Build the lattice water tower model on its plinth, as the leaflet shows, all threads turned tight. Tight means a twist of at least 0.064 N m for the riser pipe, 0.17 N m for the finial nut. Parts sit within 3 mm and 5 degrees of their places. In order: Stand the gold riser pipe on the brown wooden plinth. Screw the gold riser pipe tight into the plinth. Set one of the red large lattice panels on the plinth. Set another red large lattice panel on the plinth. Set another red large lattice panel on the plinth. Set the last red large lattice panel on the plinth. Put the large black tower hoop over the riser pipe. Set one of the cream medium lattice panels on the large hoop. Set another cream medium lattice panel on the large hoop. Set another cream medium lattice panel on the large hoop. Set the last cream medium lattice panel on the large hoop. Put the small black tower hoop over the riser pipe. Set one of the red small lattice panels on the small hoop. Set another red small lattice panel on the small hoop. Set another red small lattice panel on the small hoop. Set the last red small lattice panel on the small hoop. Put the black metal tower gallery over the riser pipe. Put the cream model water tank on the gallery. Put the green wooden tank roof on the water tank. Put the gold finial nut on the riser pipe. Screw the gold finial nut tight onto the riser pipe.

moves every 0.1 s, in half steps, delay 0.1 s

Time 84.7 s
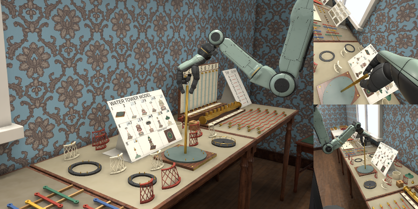C512 R536563620499600500401500512006t519538649i521574651m508552590r487548580e631549583

Rt500506500i501493500
Rt500501500i501493500
Rt501505498i501494498m500500499
Rt501509497i502491496m500500497r500500497
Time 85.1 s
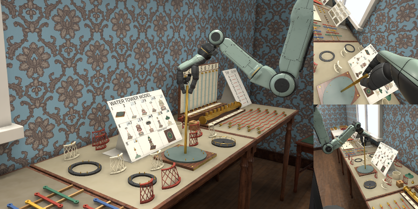C512 R536563620499600500401499512000t519542650i522569652m508552590r487548580e631549583

Rt501513496i502488495m500499496r500500496
Rm500500496
R501498498t501513496m500500496r500500496
Rm500500496
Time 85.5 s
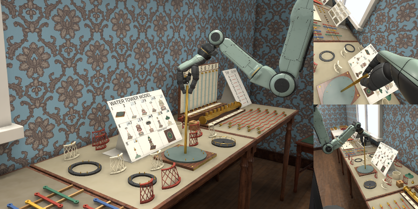C512 R536563620500600500401500512000t520543649i522568651m508552586r487548576e631549583

Rm500500496r500500497
Rm500500496r500501497
hold
Rm500500496r500501497
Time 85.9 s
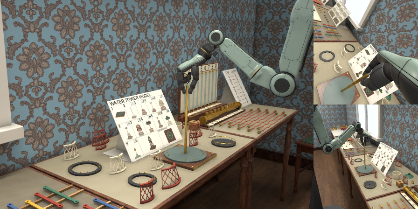C512 R536563620500600500401500512000t519543649i522569651m508552581r487549572e631549583

hold
Rm500501497r500501497
hold
hold
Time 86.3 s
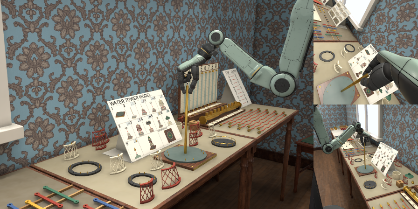C512 R536563620499600500401500512000t519543649i522569651m508553577r487550569e631549583

R500498500500506500500m500501499r500502499
R500498500500520500500
R500498500500530500500
R501498498500532500500
